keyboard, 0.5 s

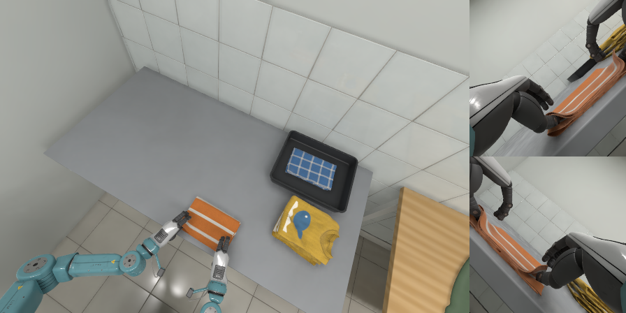R 21 878 93, 17 70 70, 16 -72 68, 24, tips 15 27 124, 21 67 125, 4 66 125. L -130 878 178, 46 70 55, -45 72 -54, 24, tips 15 -27 124, 21 -66 126, 5 -66 125. Base. Camera 1692, 6 88 47, 100 -7 0

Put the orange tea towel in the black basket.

R> d1 r4 w3 index 0 -1 -1 L> d1 r4 w3 thumb 0 -1 0 index 0 1 0
